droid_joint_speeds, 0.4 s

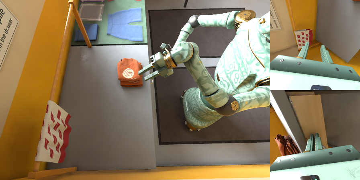R joints 69 35 -108 81 12 -53 30, 613 -219 750, 79 0 -62, -62 0 -79, 5. L joints 109 21 -68 70 77 -105 -21, 714 180 1272, 80 17 -58, -60 17 -78, 40. Torso joints 311. Base. Camera 754 537 1896, 0 -41 -91, -100 1 -1

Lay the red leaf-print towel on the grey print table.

[0.17, 0.19, -0.01, 0.52, 0.28, -0.35, -0.04, 0.86, -0.01, 0.00, 0.00, 0.00, -0.01, 0.01, 0.00, 0.64, 0.003, 0.000, 0.000, 0.000]
